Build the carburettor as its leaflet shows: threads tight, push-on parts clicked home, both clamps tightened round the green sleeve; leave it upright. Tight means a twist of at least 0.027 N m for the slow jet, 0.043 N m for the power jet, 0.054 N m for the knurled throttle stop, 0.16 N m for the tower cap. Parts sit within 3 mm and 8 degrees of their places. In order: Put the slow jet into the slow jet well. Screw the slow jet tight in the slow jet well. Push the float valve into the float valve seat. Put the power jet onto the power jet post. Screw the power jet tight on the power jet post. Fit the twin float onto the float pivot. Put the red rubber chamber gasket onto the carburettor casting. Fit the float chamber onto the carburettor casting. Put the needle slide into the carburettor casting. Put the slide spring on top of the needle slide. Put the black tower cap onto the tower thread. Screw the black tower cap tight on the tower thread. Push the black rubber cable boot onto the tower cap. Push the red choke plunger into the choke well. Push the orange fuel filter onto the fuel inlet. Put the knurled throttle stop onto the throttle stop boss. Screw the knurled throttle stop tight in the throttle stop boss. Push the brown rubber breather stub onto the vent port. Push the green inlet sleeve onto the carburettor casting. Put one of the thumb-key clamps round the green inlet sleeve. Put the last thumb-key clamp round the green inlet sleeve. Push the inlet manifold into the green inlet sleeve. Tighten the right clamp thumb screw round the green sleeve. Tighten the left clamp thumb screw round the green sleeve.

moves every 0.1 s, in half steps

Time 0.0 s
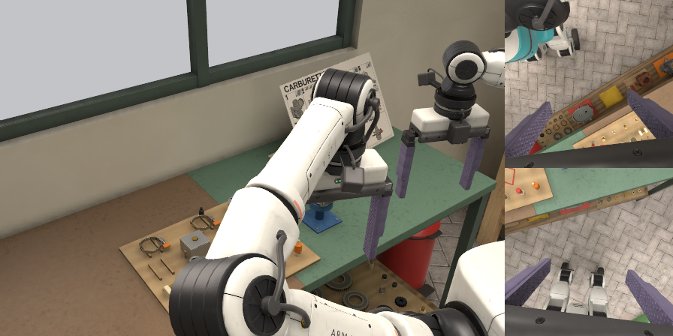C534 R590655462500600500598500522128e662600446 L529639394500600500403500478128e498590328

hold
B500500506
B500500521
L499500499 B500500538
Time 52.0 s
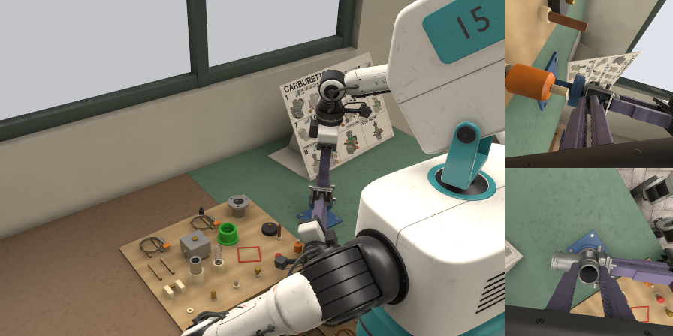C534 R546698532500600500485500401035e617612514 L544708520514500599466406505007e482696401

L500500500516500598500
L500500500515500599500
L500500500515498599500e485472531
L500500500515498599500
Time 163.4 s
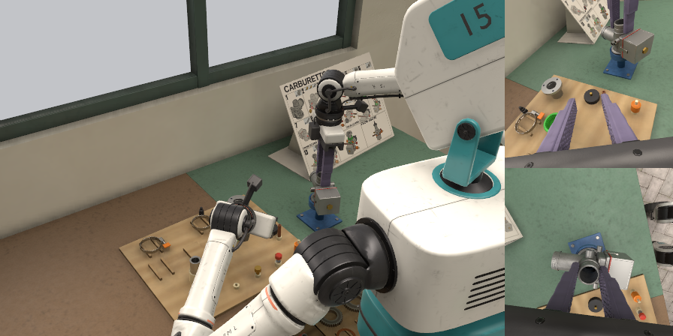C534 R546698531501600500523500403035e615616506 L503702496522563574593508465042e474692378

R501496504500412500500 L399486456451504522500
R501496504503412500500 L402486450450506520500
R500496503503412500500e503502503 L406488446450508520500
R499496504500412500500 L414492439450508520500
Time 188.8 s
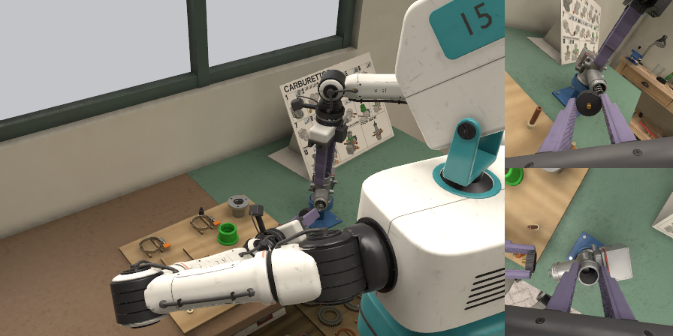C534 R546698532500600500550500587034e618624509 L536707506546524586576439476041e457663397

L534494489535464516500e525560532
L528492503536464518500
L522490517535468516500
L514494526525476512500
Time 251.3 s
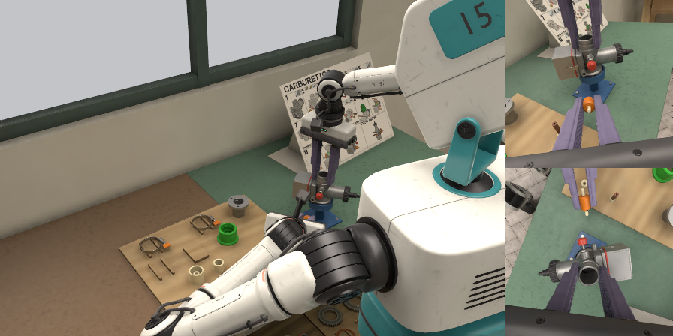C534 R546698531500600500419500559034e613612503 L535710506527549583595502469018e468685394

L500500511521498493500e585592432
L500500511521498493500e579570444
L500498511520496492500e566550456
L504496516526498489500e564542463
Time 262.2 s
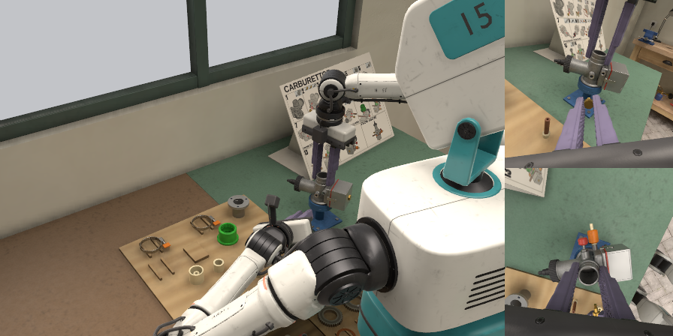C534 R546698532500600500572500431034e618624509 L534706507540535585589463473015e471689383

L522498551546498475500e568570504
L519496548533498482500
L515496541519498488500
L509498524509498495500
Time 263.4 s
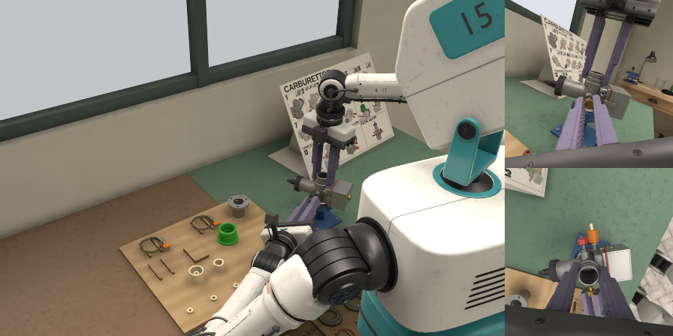C534 R546698532500600500572500431034e618623509 L539705520544499590581458460015e480698390

L503502506
L504500507
L503500509
L503500509
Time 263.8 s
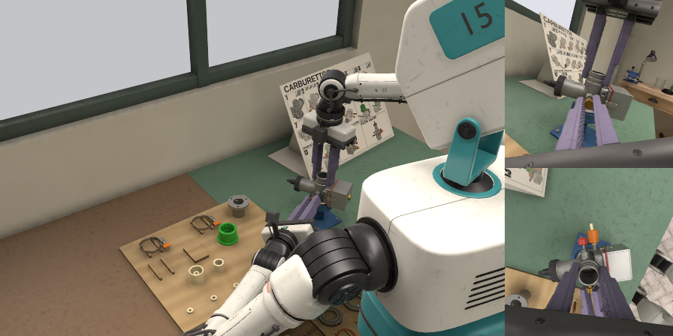C534 R546698532500600500572500431034e618624509 L540705522544500590581458460015e480699392

L504498507
L505500509
L504500507
R500500500 L500500500
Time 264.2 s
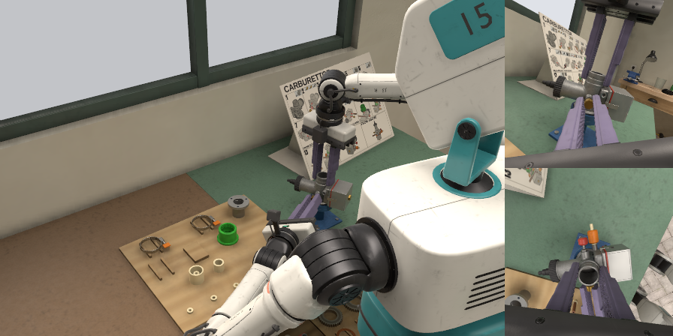C534 R546698532500600500572500431034e618624509 L540705522544500590581458460015e481699393

hold
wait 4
R499500499
R497498497 L500500503503500503500
L500500503512500521500
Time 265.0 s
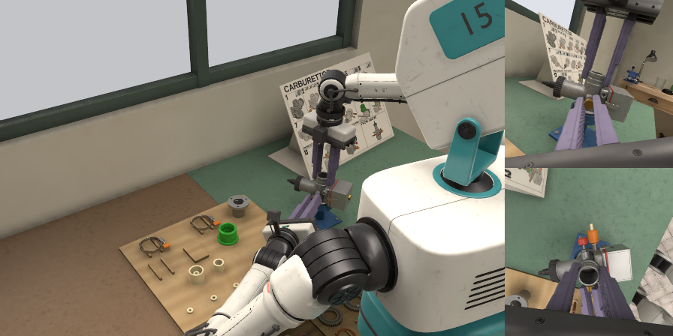C534 R546698532500600500572500431034e618623509 L540705522544500590582459460015e480699393

L500500503522500546500
L500500503533500569500
L501500501544500586500
R497498497500498500500 L501500501546500594500e499498504
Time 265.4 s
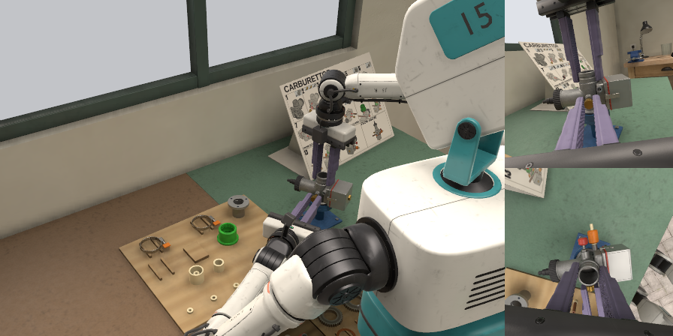C534 R546698532500600500572500431034e618623509 L540705522544500590589512456015e481699393

L500500503548500596500
L500500503549500600500
L500500503549500597500e497498506
L500500503548500596500
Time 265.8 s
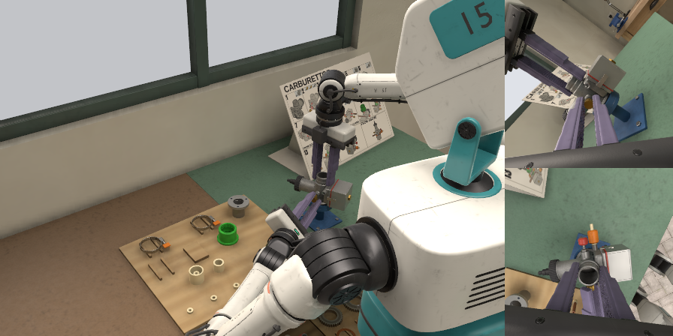C534 R546698532500600500572500431034e617623509 L540705522544500590561573470015e481699393

L500500503549500600500
L500500503548500599500e496496507
L501500504548500596500
L501500504550500601500
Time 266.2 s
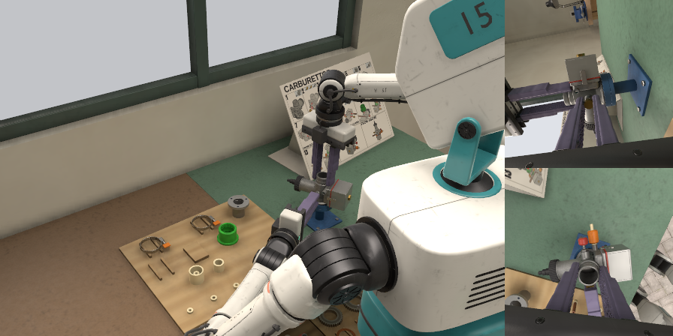C534 R546698532500600500572500431034e617623509 L541705522544499590486599507015e481699393

L500500503548500596500e497498506
L500500503539500579500
L500500503529500559510
L503500503515500533507
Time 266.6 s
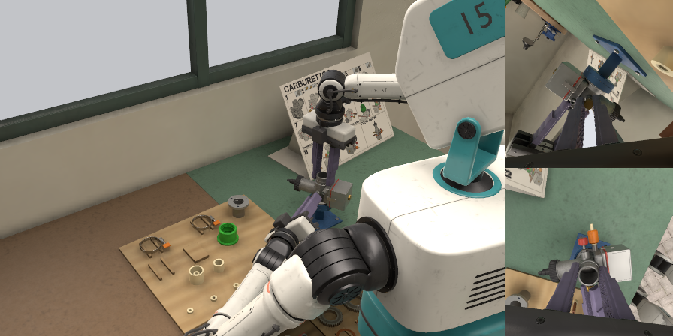C534 R546698532500600500572500431034e617623509 L540705522544500590435569533015e481699393

L503500503505500511500
hold
L500500503
hold
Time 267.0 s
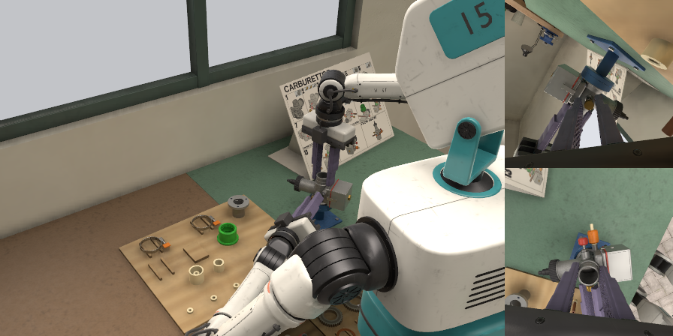C534 R546698532500600500573500431034e617623509 L541705523544500590432565534022e481699394

L499500499497500497500
L500500500491500479500
L500498500480500456500
L501500499465500431500
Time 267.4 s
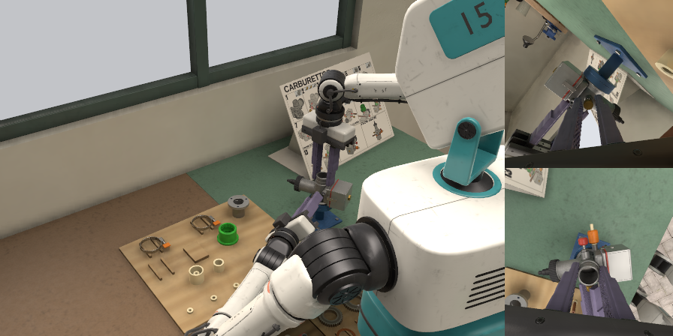C534 R546698532500600500573500431034e617623509 L541705523544499590444578528022e481699394

L501500499456500414500e490492504
L500500500455500407500
L497500500448500397500
L497500500451500403500
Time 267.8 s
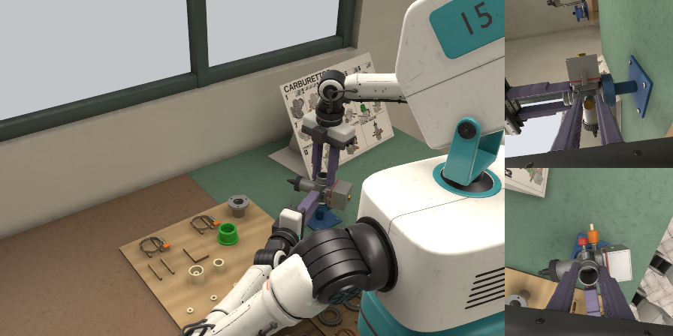C534 R546698532500600501573500431034e617623509 L541705523544500590508600496022e479697395

L500498500454500406500
L500500500454500406500
L500500500455500407500
L500500500455500407500
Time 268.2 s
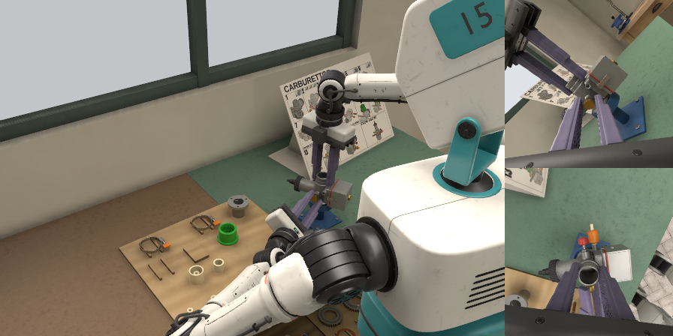C534 R546698532500600501573500431034e617623509 L541705523544500590570562466022e475693398

L500500500454500406500
L500498500454502406500
L500500497454502406500
L499500499452500407500
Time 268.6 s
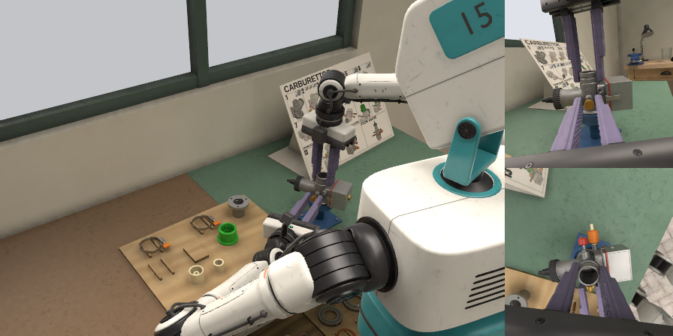C534 R546698532500600501573500431034e617623509 L540705523544499590589487456022e472690400

L501500499452500407500
L500498500454500406500
L500500500454500406500
L500500500454500406500
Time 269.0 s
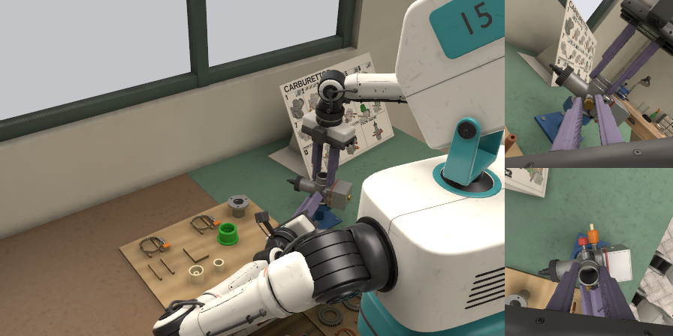C534 R546698532500600501573500431034e617623509 L541705523544500590553419474022e471689400

L500500500454500406500
L499500499454500406500
L499500499454500406500
L500500500454500406500
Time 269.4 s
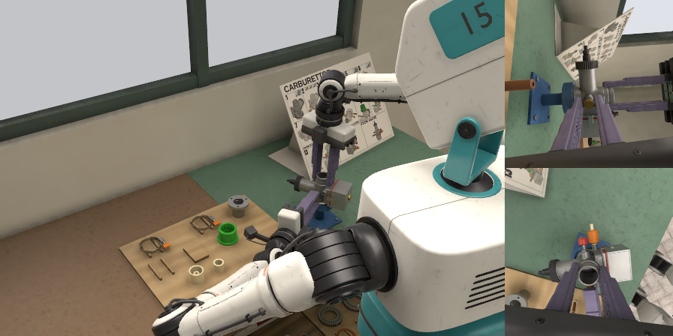C534 R546698532500600501573500431034e617623509 L541705523544499590493400503022e471689401

L500500500454502409500
L500500500460502424500
L500500500471500444500
L500500500485500470500
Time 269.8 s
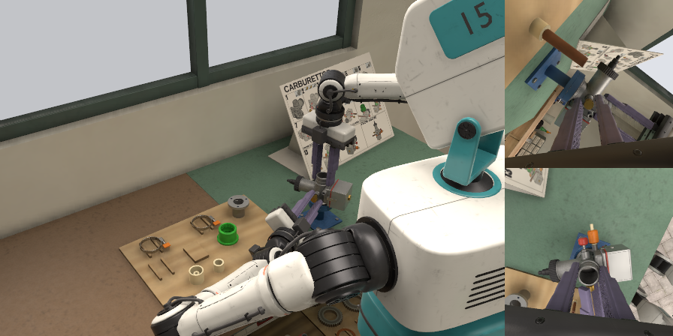C534 R546698532500600501573500431034e617623509 L541705523544500590434432532022e471688401

L499500499496500490500
hold
L500500500500500500478
L500500500
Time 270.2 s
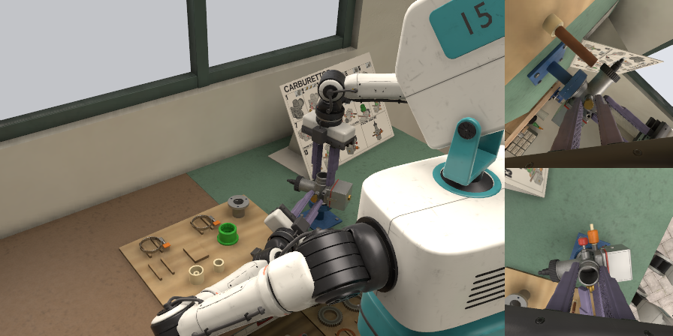C534 R546698532500600501573500431034e617623509 L541705523544499590431436534022e471688401

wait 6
L499500499
hold
hold
L499500499511500523500
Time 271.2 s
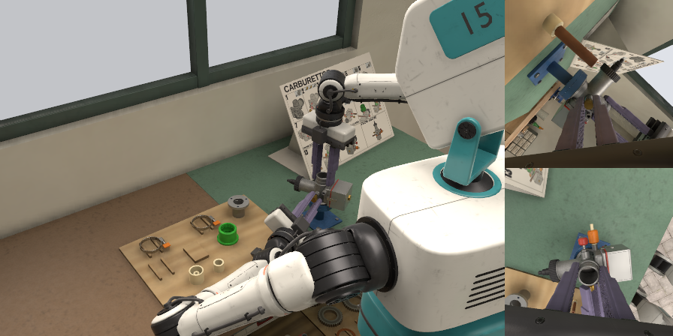C534 R546698532500600501573500431034e617623509 L541705523544499590431436534014e471688401

L499500499523500547500e497498500
L500500497534500570500
L499500499544500586500
L499500499546500591500e501500499
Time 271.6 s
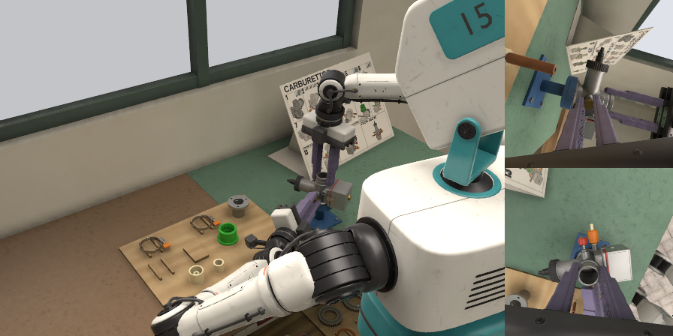C534 R546698532500600500572500431034e617623509 L541705523545500590472405513014e471688401

L500500497546500594500
L500500497546500594500
L500500497546500594500e500502497
L500500497546500594500
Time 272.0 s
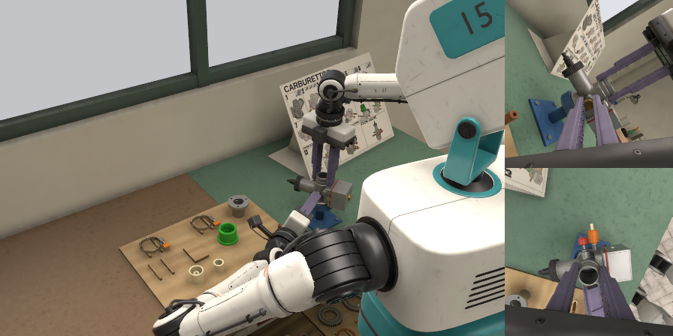C534 R546698532500600500573500431034e617623509 L541705523544500590542412479014e471689401

L500500497546500594500
L500500497546500594500
L500500497546500594500
L500500497546502594500
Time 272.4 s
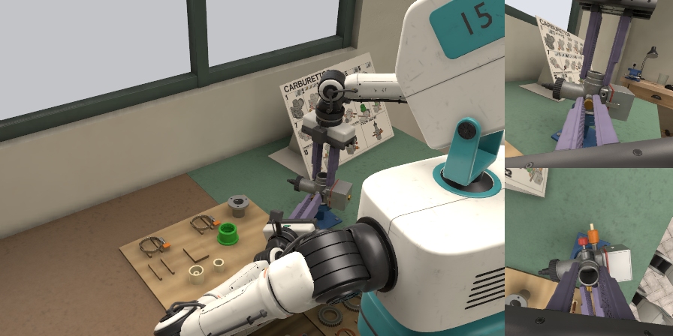C534 R546698532500600500573500431034e617623509 L541705523544500590587473458014e472690400

L500500497546502594500
L500498497546500594500
L500498497546500594500e514518486
L500498497546500594500
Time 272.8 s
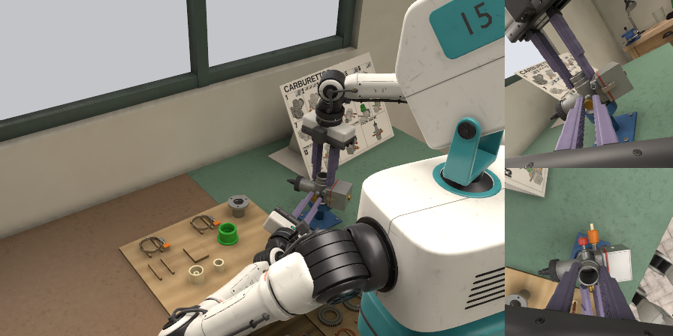C534 R546698532500600500573500431034e617623509 L541705523544500590577551462014e474693398

L501498499548500596500
L501498499548502596500
L501500499546502594500
L500500497546500594500
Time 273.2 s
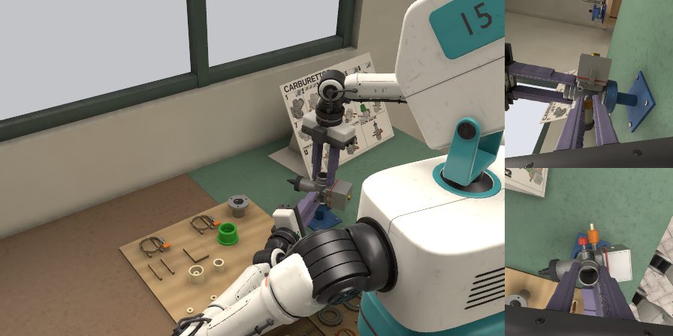C534 R546698532500600500572500431034e617623509 L541705523544500590520598491014e477696396

L500500497545500593500
L501500499545500593500
L501500499545500590500
L501500499537500576500
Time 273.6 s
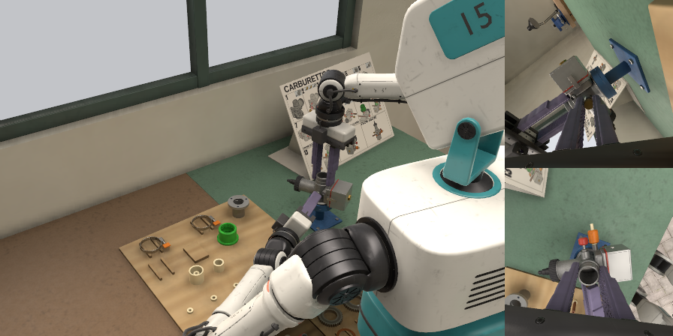C534 R546698532500600500573500431034e617623509 L541705523544499590451584524014e480699394

L500500497527500557510
L500500497515502530508
hold
L501500499500500500500
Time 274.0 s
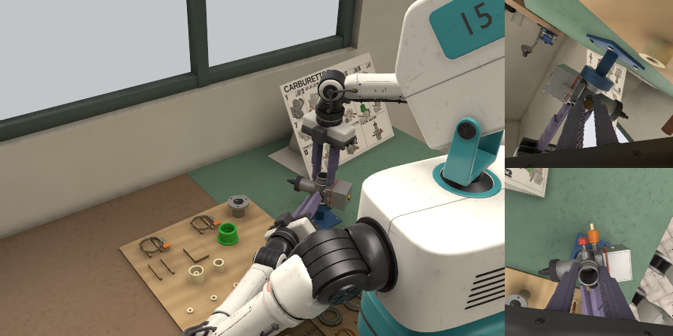C534 R546698531500600500573500431034e617623509 L541705523544499590431564534023e480699394

hold
hold
L497498500496500496500
L497500500489500477500
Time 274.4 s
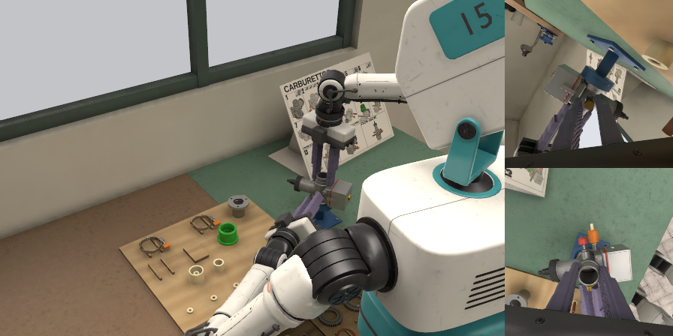C534 R546698532500600500573500431034e617623509 L541705523544500590432565533022e481699394

L500500500478500454500
L500500500465500431500
L500498500456502414500
L500500500455502407500
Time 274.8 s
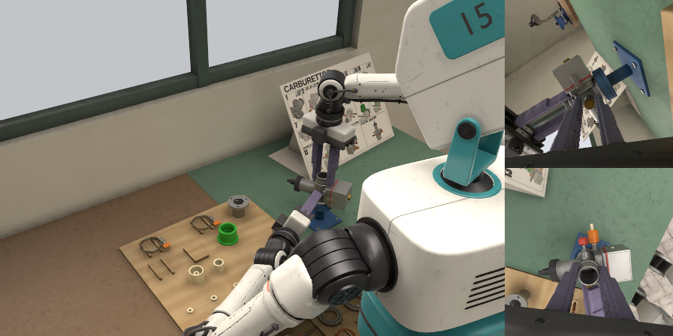C534 R546698532500600500573500431034e617623509 L541705523544500590464592517022e479698395

L500500500455500407500
L499500499454500409500
L500498500454500406500e490488507
L501500499454500406500
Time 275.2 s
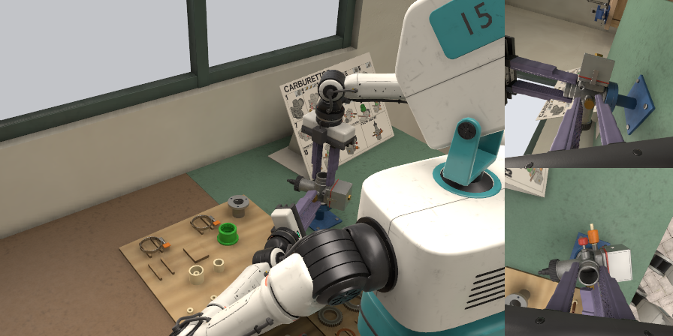C534 R546698532500600500573500431034e617623509 L541705523544500590543588479022e476695396

L501500499454500409500
L500500500452500407500
L500498500454500406500
L500500500454500406500
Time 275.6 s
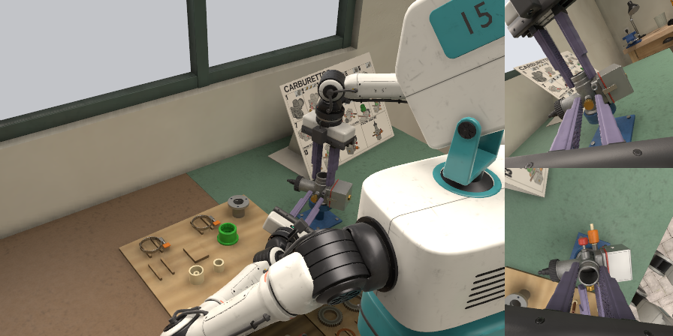C534 R546698532500600500573500431034e617623509 L541705523544500590584536459022e474692398

L500500500454500406500e484484512
L499500499454500406500
L497498500454500406500
L500500500454500406500
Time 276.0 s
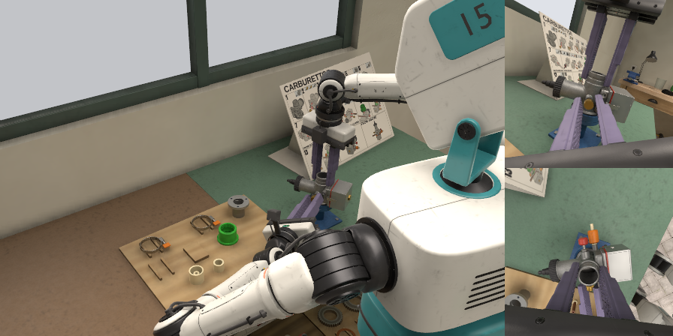C534 R546698532500600500573500431034e617623509 L541705523544500590577448462022e472690400

L500500500454500406500e496492507
L501500499454500406500
L500500500454500406500
L500500500454502406500
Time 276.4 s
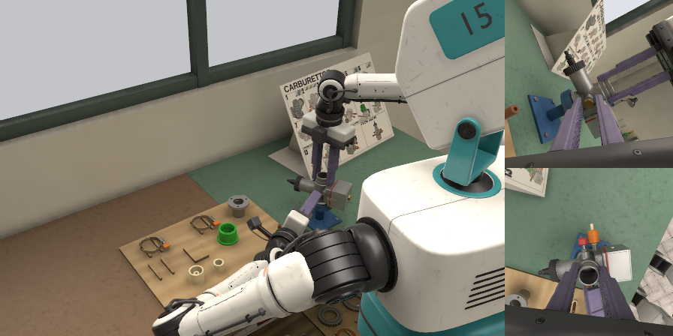C534 R546698532500600500573500431034e617623509 L541705523544499590520402490022e471689401

L497500500452500407500
L499500499452500407500e497494503
L501500499454500409500
L499500501463500424500
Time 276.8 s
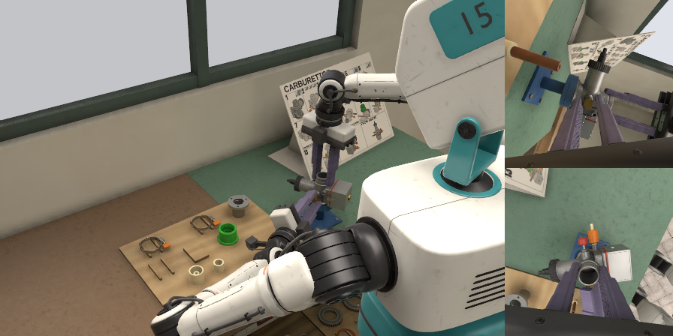C534 R546698532500600500573500431034e617623509 L541705523544500590459411520022e471688401

L500502500473500443500
L500502500484500469500
hold
hold
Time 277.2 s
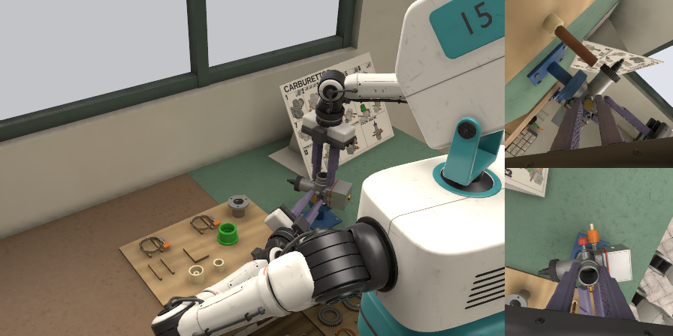C534 R546698532500600500573500431034e617623509 L541705523544500590431436534022e471688401

L500500497501500501478
hold
L500500500500500500500
hold
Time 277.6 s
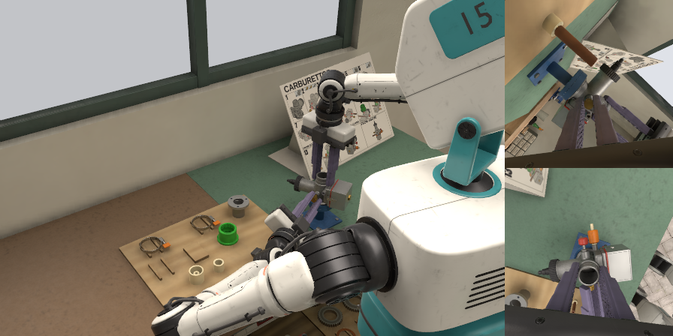C534 R546698531500600500573500431034e617623509 L541705523544500590431436533015e471688401

L500500500
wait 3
L500500500511500523500
L500500500523500547500
L500500500535500569500
